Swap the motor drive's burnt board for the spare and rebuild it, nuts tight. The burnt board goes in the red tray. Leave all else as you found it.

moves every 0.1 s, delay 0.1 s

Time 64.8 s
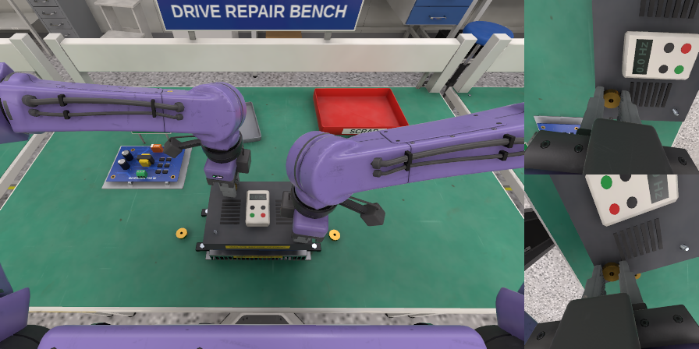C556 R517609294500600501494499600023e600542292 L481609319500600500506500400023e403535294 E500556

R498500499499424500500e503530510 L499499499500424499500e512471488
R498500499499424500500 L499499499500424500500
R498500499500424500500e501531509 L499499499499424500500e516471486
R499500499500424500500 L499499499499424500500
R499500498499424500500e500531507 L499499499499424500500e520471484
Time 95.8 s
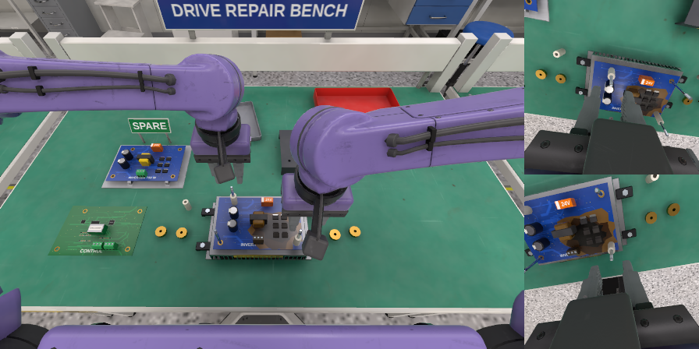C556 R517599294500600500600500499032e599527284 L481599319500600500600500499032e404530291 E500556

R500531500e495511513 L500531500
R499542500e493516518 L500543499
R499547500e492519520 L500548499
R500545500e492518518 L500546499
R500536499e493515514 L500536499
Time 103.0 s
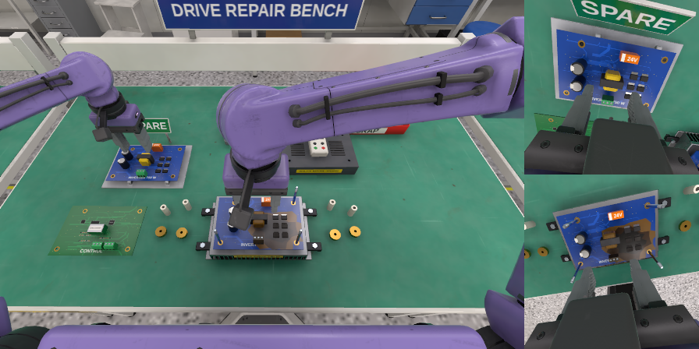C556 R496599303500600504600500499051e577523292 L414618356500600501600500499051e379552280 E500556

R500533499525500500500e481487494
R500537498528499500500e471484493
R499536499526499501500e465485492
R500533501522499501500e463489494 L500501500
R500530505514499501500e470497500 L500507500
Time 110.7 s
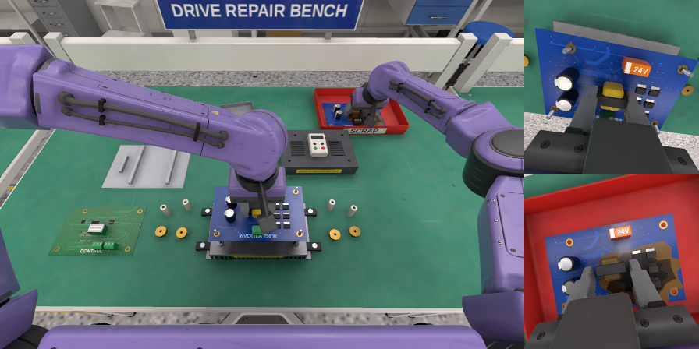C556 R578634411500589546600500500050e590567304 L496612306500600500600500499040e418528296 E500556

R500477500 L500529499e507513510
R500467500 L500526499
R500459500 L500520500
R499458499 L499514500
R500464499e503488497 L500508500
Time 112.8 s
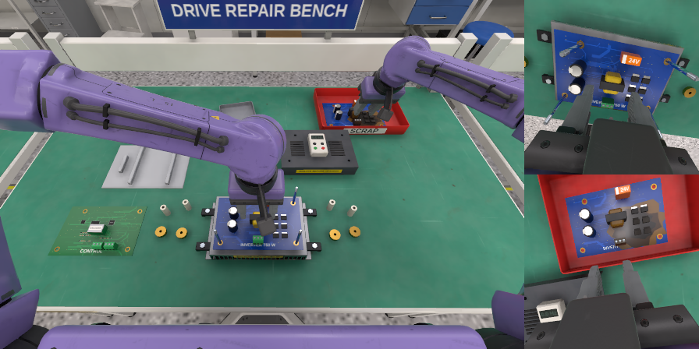C556 R572614383500594534600500500032e609550288 L495608306500600500600500499048e415525293 E500556

R480499421487500500500e523491470 L450474509e451502476
R480498421487500500500e521493471 L434489513e441512473
R480498421487500500500e519494472 L425496514e437520469
R480498421487500500500e517496474 L422500515e437526464
R481498421487500500500 L421501514e441531461
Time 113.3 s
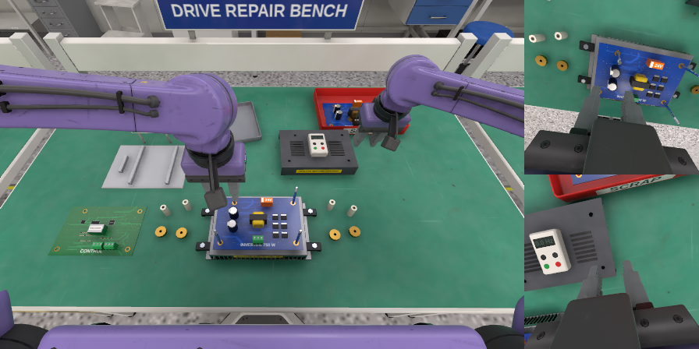C556 R564613352500598518600500500032e618547277 L473599310501600500600499499033e392530281 E500556

R482500422488500500500 L421503515e447535459
R483504426488500500500 L422508514e454539460
R485516438490500500500 L431524513e462541466
R489528454492500500500 L443540510e471541474
R494532472 L462554507e482534486
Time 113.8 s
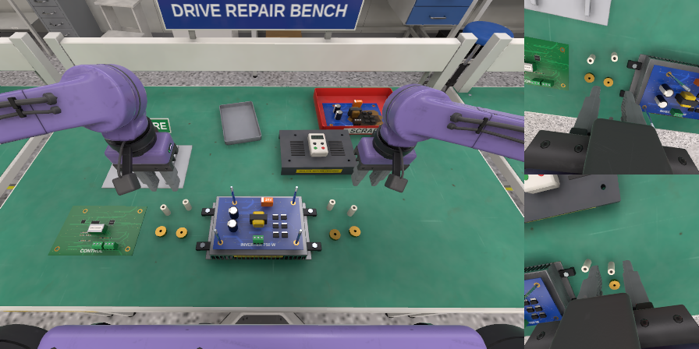C556 R557615323500600504600500500032e623548270 L444603316501600500600499499033e374545267 E500556

R497528486 L479560504e490527496
R499518495 L491552502e497517503
L497538500e499513505
L499522499
hold
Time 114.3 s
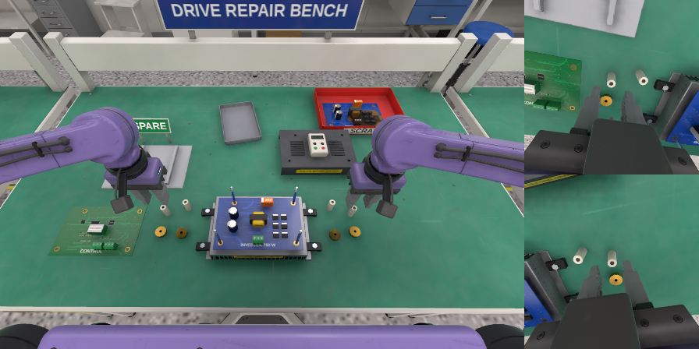C556 R556624318500600500600500500032e623550270 L436622318500600500600500499033e371553266 E500556

hold
hold
hold
R500505499 L500506500
R500512499 L500512501
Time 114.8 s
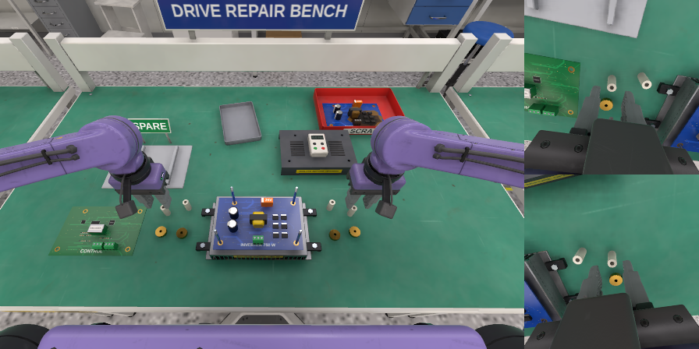C556 R556625318500600501600500500032e623551270 L436624318500600500600500499033e371554266 E500556

R500520499499500500500 L500520501
R500525500 L500525501
R501524500 L501524501
R501520500 L500520500
R500512500 L500512500
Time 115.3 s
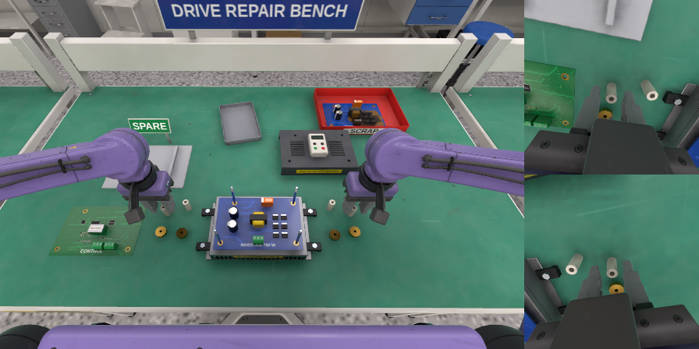C556 R556633318500600499600500500032e622553272 L436633318500600500600500499033e372555268 E500556

R500506500500500500476 L500506500500500500476
L500502500
hold
hold
R500499499 L500499500
R500494500 L500493500
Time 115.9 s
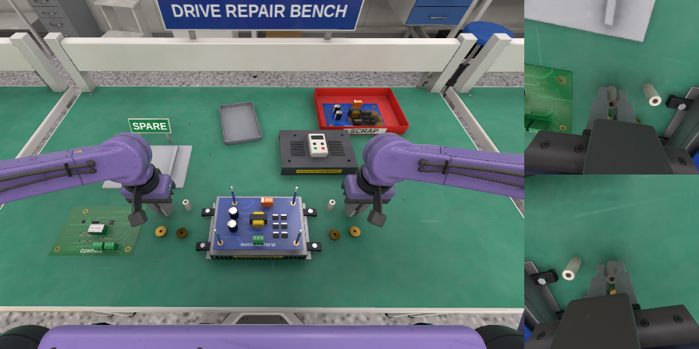C556 R556635318500600499600500500014e622553273 L436635318500600500600500499014e372556269 E500556

R500486500 L500483500
R500472500 L500465500
R500458500e503490489 L500448500
R500444500e503487487 L501433500
R499434499 L503425499
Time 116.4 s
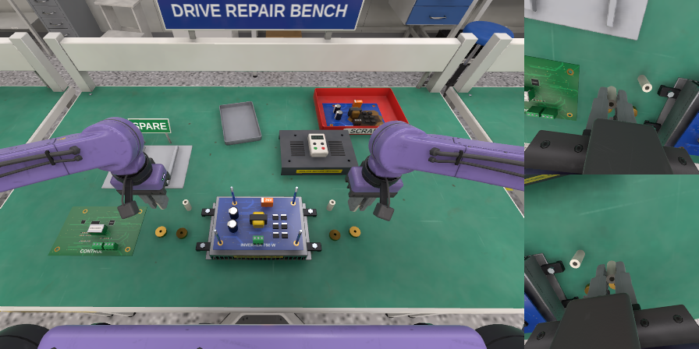C556 R556622318500600500600500499014e623550270 L436620318500600501600500500014e371552266 E500556

R496429497 L514423500e510469501
R490430494 L527429500e519462511
R477440486 L548447501e532457526
R463454477 L566467502e543456536
R450471469 L578484502e553460543
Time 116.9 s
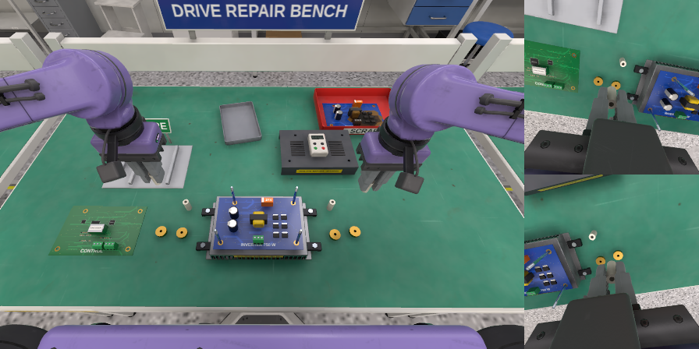C556 R550597314500600500600500499014e619539268 L449595319499600500600501500014e380537271 E500556

R442485464 L582494502e559466544
R437495462 L578500502500500499500e559474541
R437499461 L570504501e555482535
R442503464 L550510500e540492525
R451505469 L531515500e524500517
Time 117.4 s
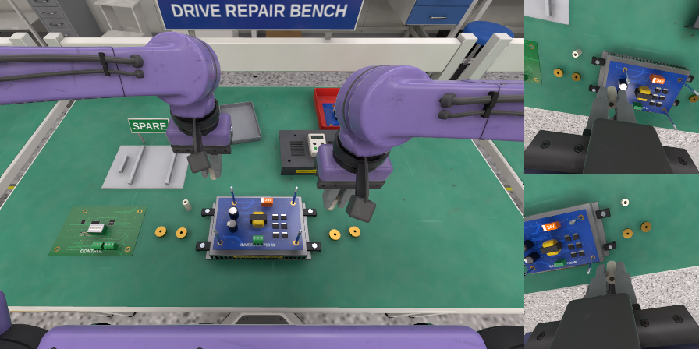C556 R526593300501600500600499500014e604524275 L477594319499600500600501500014e402526286 E500556

R466510479 L515513500
R480513487 L506508500
R491512494
hold
hold
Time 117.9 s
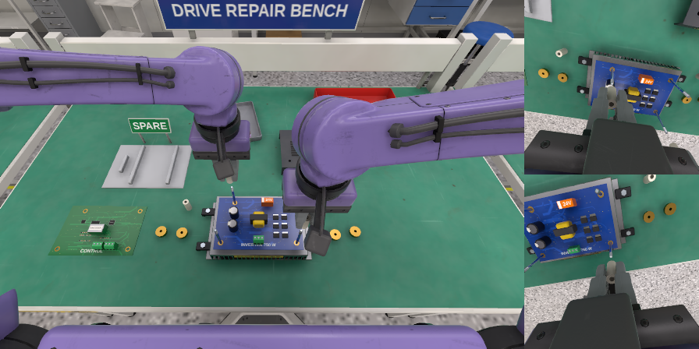C556 R517597294500600499600500500014e597521279 L481597319500600500600500500014e405527289 E500556

hold
hold
R499505501 L499506500
R499511501501500500500 L500511499
R500516501 L500516499
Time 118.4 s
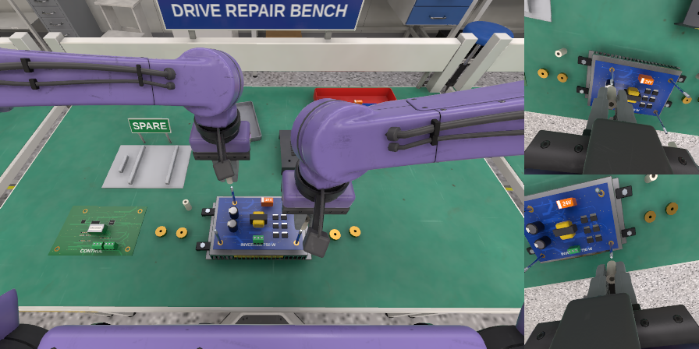C556 R517598294500600500600500500014e597521280 L481599319500600500600500500014e405527289 E500556

R500518501 L500517500
R500516500e498507508 L500515500
R500513500 L500513500
R500508500
hold
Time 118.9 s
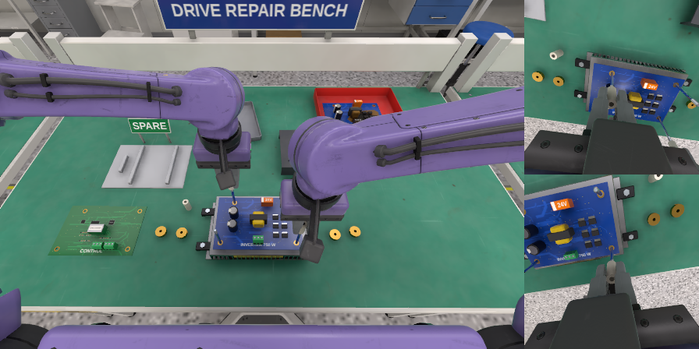C556 R517604294500600500600500500014e596523282 L481604319500600500600500500014e405529290 E500556

hold
hold
hold
R500506500 L500506500
R500514500 L500514500e499508506
R500525500 L500526500e500513509
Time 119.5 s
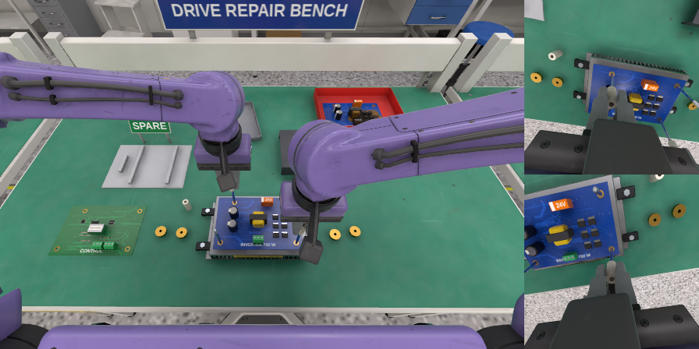C556 R517606294500600500600500499014e596523283 L481606319500600500600500500014e405530291 E500556

R500533500 L500534500e501516511
R500536500 L500536500e502515511
R500534500 L500533500e503514510
R500526500 L500526500
R500518500 L500518500
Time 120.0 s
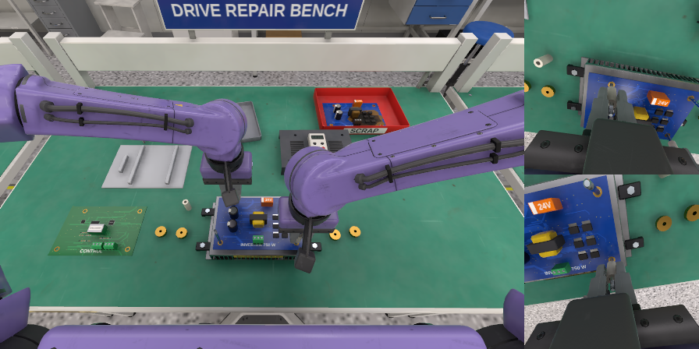C556 R517619294500600500600500499014e592528289 L481619319500600500600500499014e406535295 E500556

R500510500 L499511500
hold
hold
hold
hold
R500500500500500500518 L500500500500500500518
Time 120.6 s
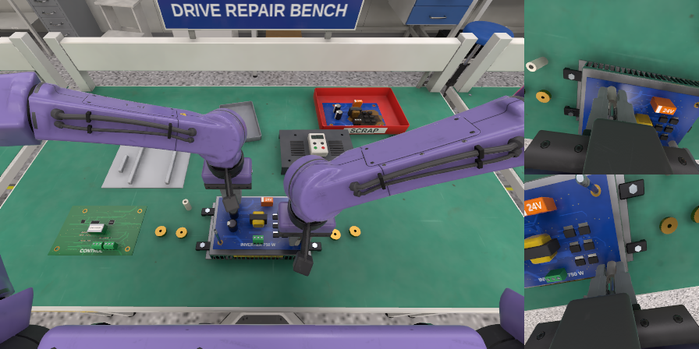C556 R517622295500600500600500500014e592528290 L481622319500600500600500500014e406536296 E500556

hold
hold
hold
R500496500 L500496499
R500489500 L500490499
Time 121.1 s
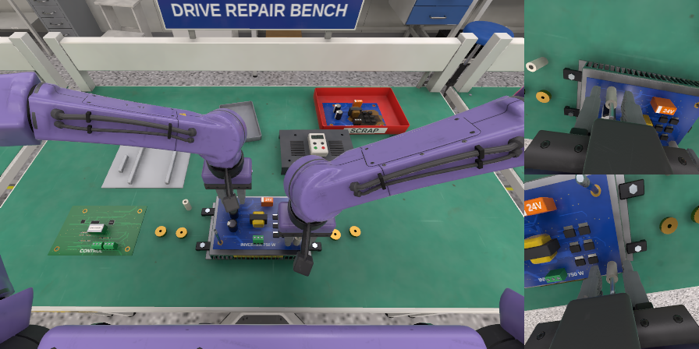C556 R517622294500600500600500500032e592528290 L481622319500600500600500500032e406536296 E500556

R500475500e507492490 L500477500
R500458500e511487482 L500461500e496485489
R503447503e515486477 L497450500e493482484
R508446508e518489475 L492446500e489482480
R519456519e524499478 L478455501e480488477
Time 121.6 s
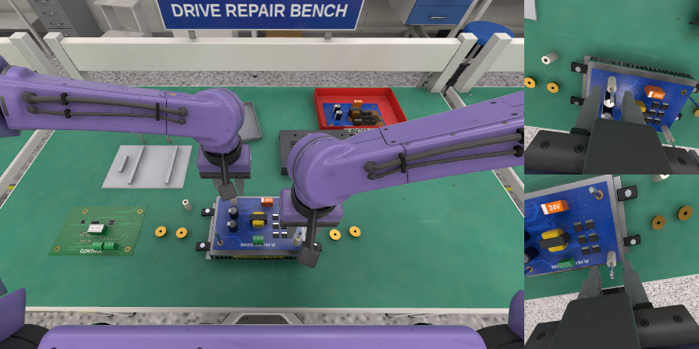C556 R518606296500600501600500499032e597524283 L480607319500600500600500500032e404531291 E500556

R532473534 L462470503e467498474
R543488546 L446487504e457509471
R550499554 L434499506e450520468
R550513553 L434515505e452528470
R545531547 L442534504e460533477
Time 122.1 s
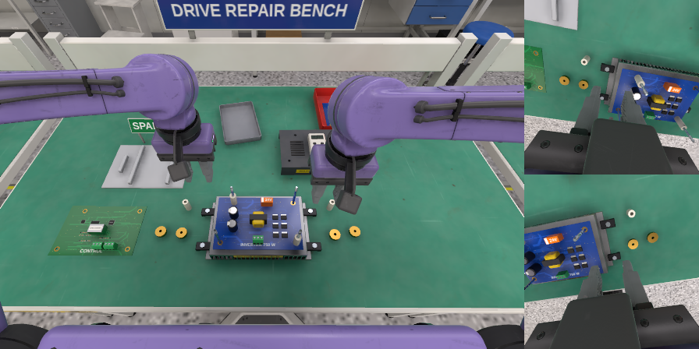C556 R532599310499600500600501500032e607529277 L463600321501600500600499500032e391532282 E500556

R535547535 L457549502e473533488
R522559522 L475558501e485529499
R511557511 L488554501e494523506
R505546504 L496542500e499516508
R502531501 L499527499
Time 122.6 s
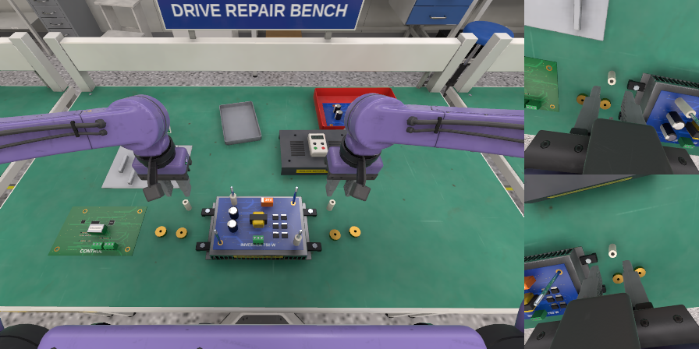C556 R543620322500600500600500499032e612542281 L449620322500600500600500500032e380545278 E500556

L500514499
R500507499
hold
hold
hold
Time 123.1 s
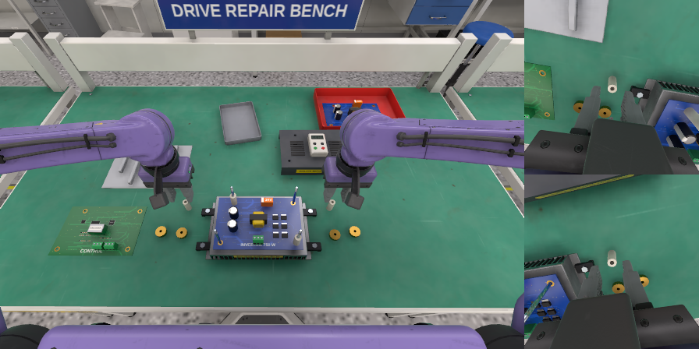C556 R543624322500600500600500500032e612544282 L449624322500600500600500500032e380547279 E500556

R500506500 L500505499
R500512500 L501512499
R500520500 L501520499
R500525500 L501525500
R500524500 L501524500
R500520500 L501520500
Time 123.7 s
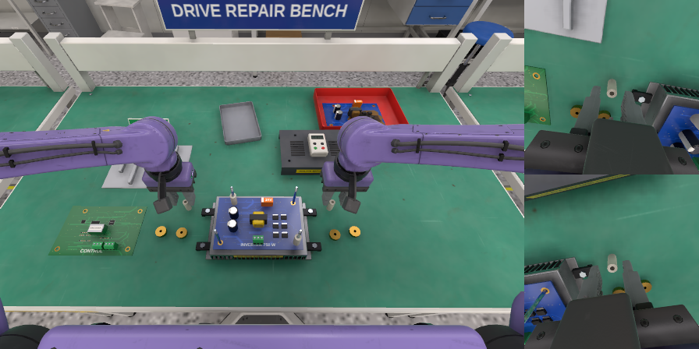C556 R543629322500600500600500500032e612545284 L449629322500600500600500499032e381548280 E500556

R500512500 L500512500
R500506500500500500477 L500506500500500500477
hold
hold
hold
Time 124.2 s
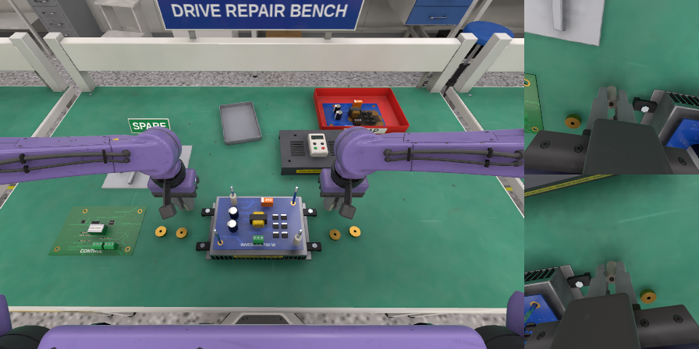C556 R543634322500600500600500500014e611547285 L449634322500600500600500499014e382550282 E500556

R500499500 L500499500
R500493500 L500493500e497501497
R500484500e503497495 L500485500
R500467500e505491490 L500469500
R500451499e504484486 L500455500
R500437499e504477482 L500440500
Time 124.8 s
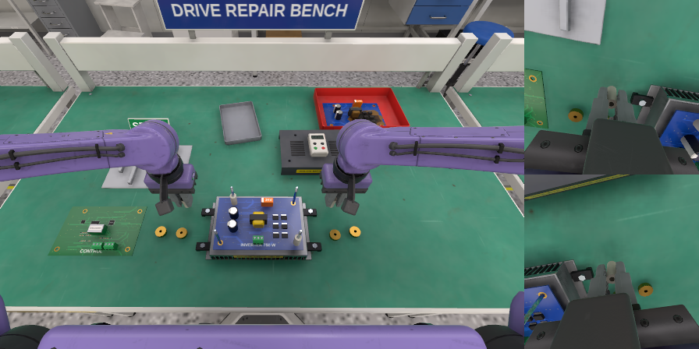C556 R543626322500600500600500499014e612544282 L449626322500600500600500500014e381547279 E500556

R499427499e501473481 L501431498
R493425499e494469485 L505426494
R483428498e486467492 L511429487500500500490
R465445496e472466505 L524442474
R449463495e461468516 L535459461
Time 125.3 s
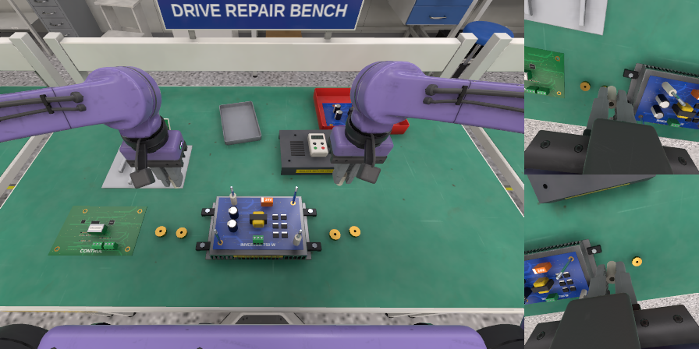C556 R538598322500600500600500499014e609532278 L452599318500600501600500500013e381537274 E500556

R440483494e454474523 L545477451
R441496494e455482524 L549490447
R456507495 L547499449499500500500
R474513497 L541504455
R488512498 L529509468
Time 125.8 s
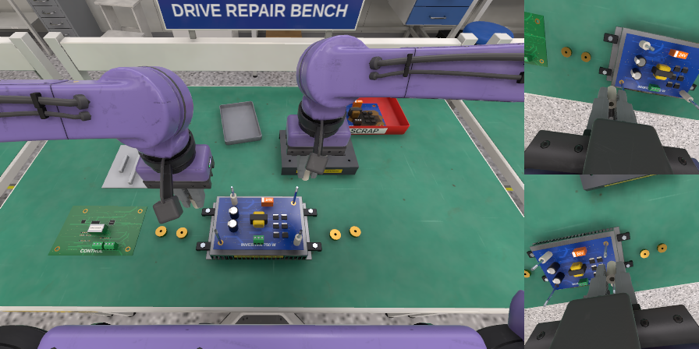C556 R519595319501600500600499500014e594525286 L470593299499600501600501500013e392525275 E500556

L518513481
L508512491
hold
hold
hold
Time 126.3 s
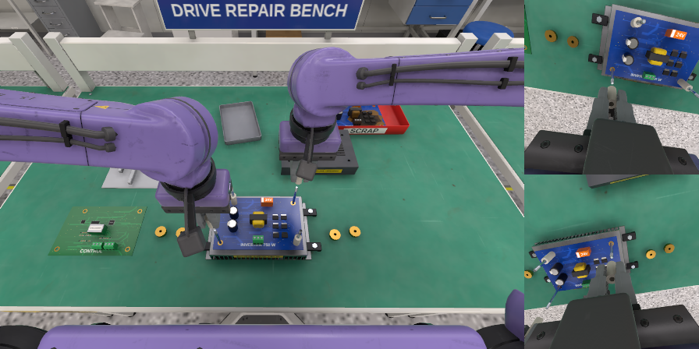C556 R517597319500600500600500500014e593525286 L475597294500600500600500500013e395523277 E500556

hold
R501505501 L501506500
R501511501 L501511500e501505507
R500516501 L501516500
R500518501 L501517500
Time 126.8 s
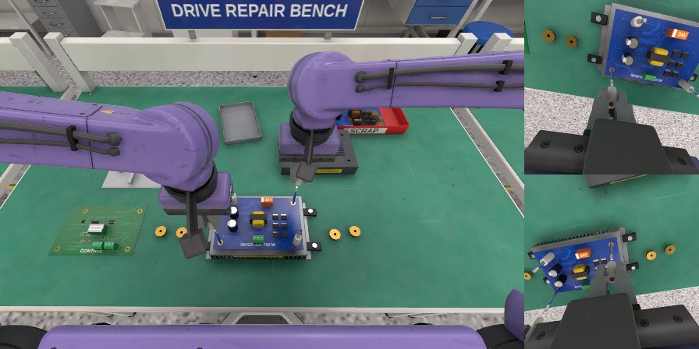C556 R517599319500600500600500500014e593526287 L475599294500600500600500500013e395523278 E500556

R500516500 L501516500
R501513500 L500513500
R500508500 L500509499
hold
hold
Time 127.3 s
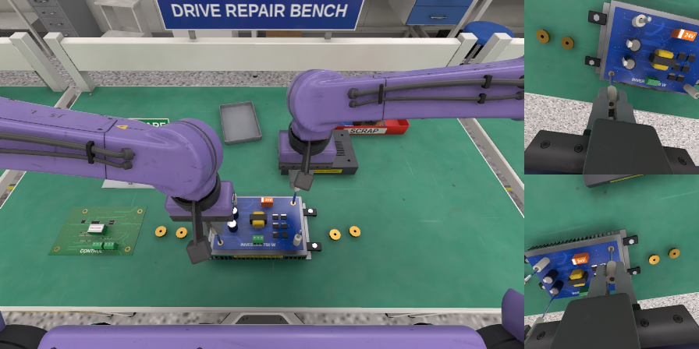C556 R517605320500600500600500500014e592527289 L475605294500600500600500500013e396525281 E500556

L500500500
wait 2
R501506499 L500506500
R501514499e501508505 L500513500
R500525499e500513509 L500525500
R500534500 L500533500
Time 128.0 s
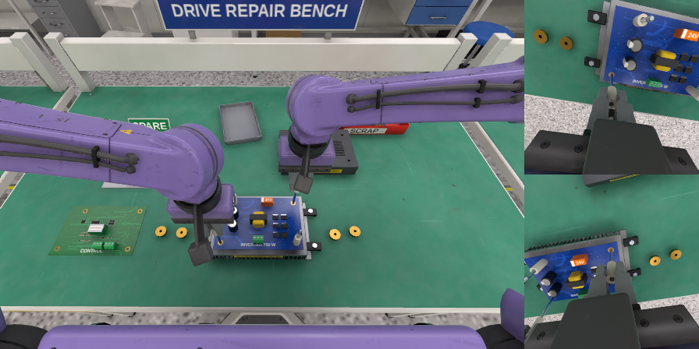C556 R518607320500600500600500500015e592529290 L475608294500600500600500500013e397526282 E500556

R500540500 L500537500e506514517
R500540500 L500535501e505515517
R500527500 L500526500
R500518499 L500517499
R500510499 L500510499
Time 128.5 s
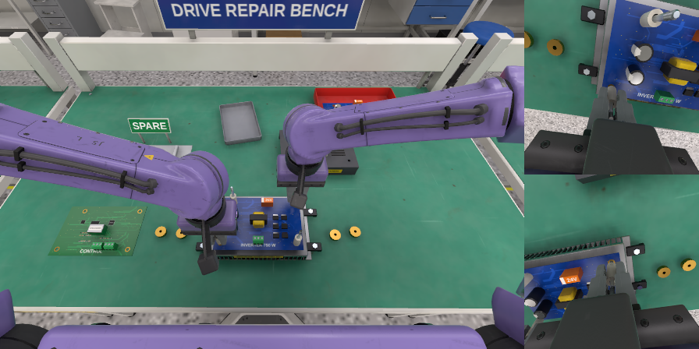C556 R518620319500600500600500500014e591534294 L475620294500600500600500500013e399530287 E500556

hold
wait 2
L500500500
hold
R500500500500500500518 L500500500500500500519
hold
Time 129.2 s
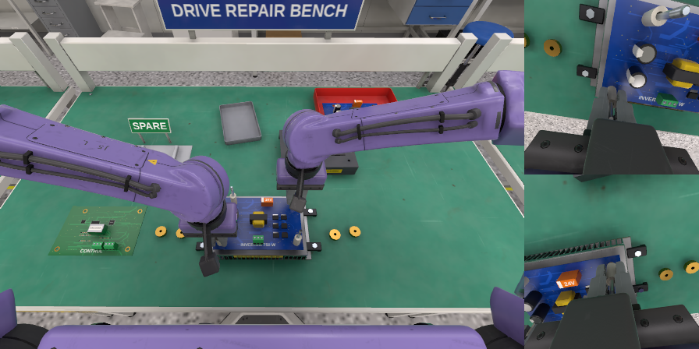C556 R517622319500600500600500500017e591534295 L475622294500600500600500500013e399531288 E500556

hold
hold
R500495500 L500496500
R500488500 L500489500
R500473500e505491492 L500474500
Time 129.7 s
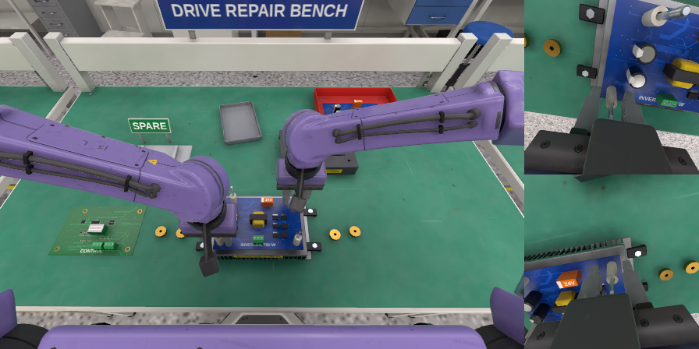C556 R517621319500600500600500500032e591534294 L475621294500600500600500500032e399531288 E500556

R500455500e506485486 L500457500e491486481
R503445505e507482483 L495446500e485486474
R507446514e506485484 L487446501e478490469
R514458530499500500532e506493491 L470457504500500500520e466502464
R522475549e504504500 L450474507e453520459
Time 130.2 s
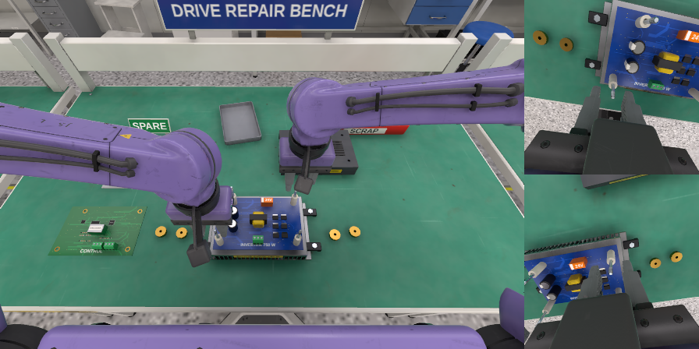C556 R519604322500600500600500500032e593528289 L472604295500600501600500500032e391527278 E500556

R528489564e502512508 L434488510e443538453
R532498572e498517513 L424497511e442553449
R534502574e494520517 L420500511e448563446
R536506575501499500500e490521519 L419501510e458570446
R533517567e488524520 L419501510
